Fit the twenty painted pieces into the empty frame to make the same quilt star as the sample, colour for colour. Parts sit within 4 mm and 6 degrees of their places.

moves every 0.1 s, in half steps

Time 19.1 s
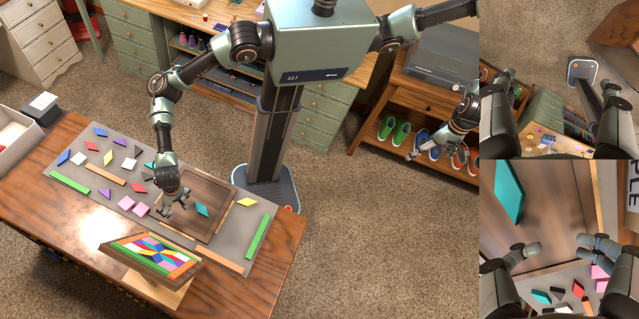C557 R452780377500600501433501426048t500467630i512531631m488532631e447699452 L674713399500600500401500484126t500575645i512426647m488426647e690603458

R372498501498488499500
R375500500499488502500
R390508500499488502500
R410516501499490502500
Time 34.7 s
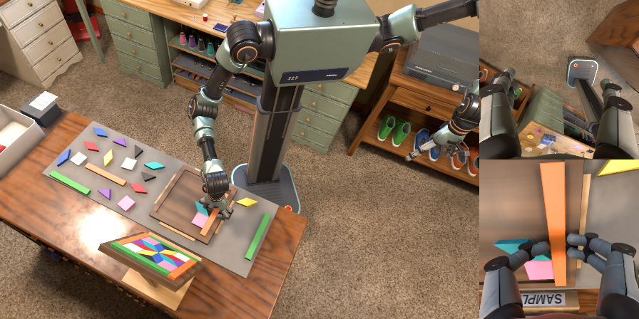C557 R494785374498600498590501456025t500477630i512519631m488519631e479726453 L674713399500600500401500484126t500575645i512426647m488426647e690603458

R504474500t500501500
R521474492
R546478479
R579486464501500498500
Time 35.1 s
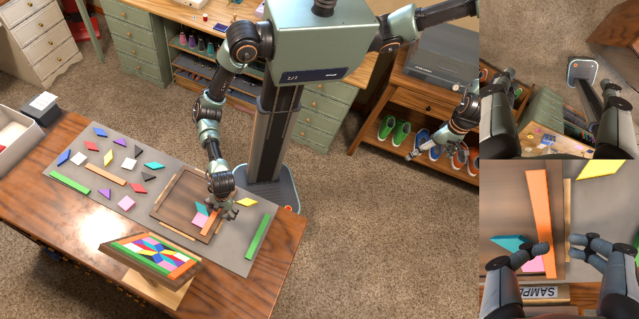C557 R498781371498600498590500456025t500478630i512520631m488520631e483727450 L674713399500600500401500484126t500575645i512426647m488426647e690603458

R604492450
R618496444503500499500
R618500446
R605510452
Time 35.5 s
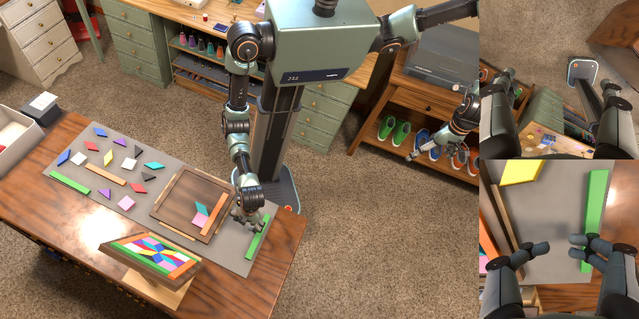C557 R526781358499600500590500456025t500478630i512521631m488520631e510731438 L675713398500600500401500484126t500575645i512426647m488426647e690603458

R582516464501500498500
R551514478
R526510488
R509504496
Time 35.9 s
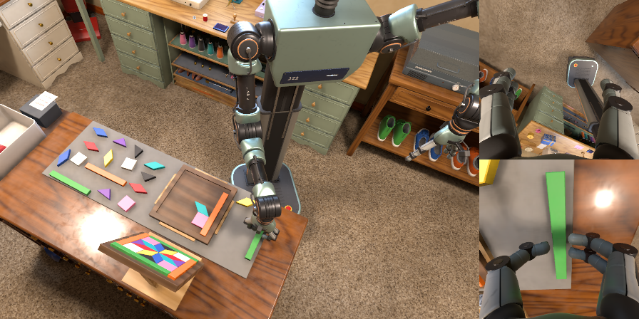C557 R536784354500600501590500456025t500478630i512521631m488520631e522728432 L675713399500600500401500484126t500575645i512426647m488426647e690603458

R500500500
hold
hold
R497510501
R496520502
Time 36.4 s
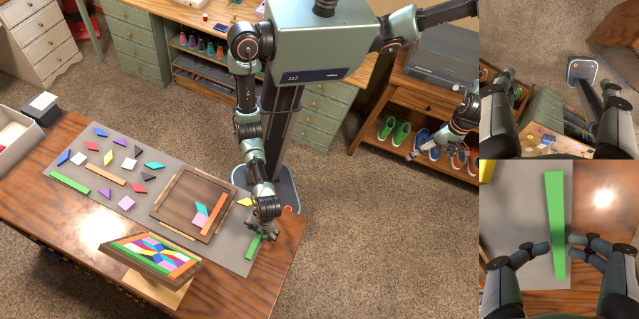C557 R536785353500600500590500456025t500478630i512521631m488520631e522728432 L675713399500600500401500484126t500575645i512426647m488426647e690603458

R498520503
R499516502
R499512502
hold
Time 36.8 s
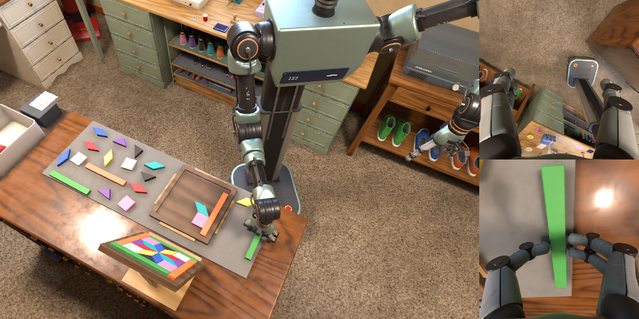C557 R536789353500600500590500456025t500478630i512521631m488520631e522728432 L675713399500600500401500484126t500575645i512426647m488426647e690603458

R496502502
hold
hold
R499498502
Rt500505500i500496500m500496500
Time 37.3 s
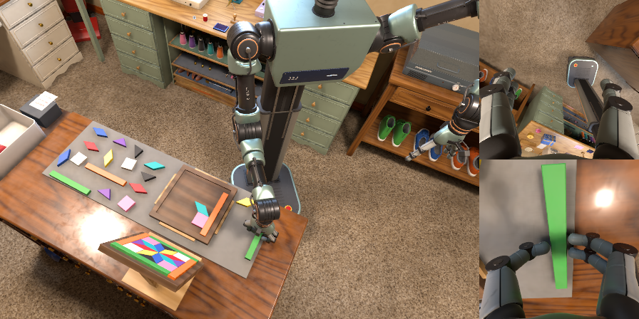C557 R536789353500600500590500456025t500478630i512520631m488520631e521728432 L675713399500600500401500484126t500575645i512426647m488426647e690603458

Ri500495500m500495500
Rt500505500i500495500m500495500
Rt500498500i500495500m500498500
Rt500500499i500499499m500499499
Rt500502497i500498498m500498498
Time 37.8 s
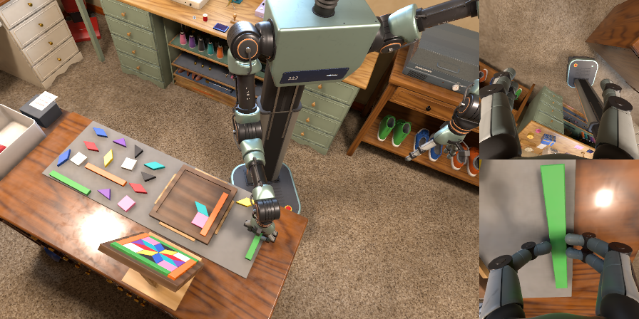C557 R536789353500600500590500456018t500481630i512516631m488517631e522728432 L675713399500600500401500484126t500575645i512426647m488426647e690603458

Rt500503498i500499499
R499490502t500504498m500497499
R499480502t500504499i500498500
R499470502
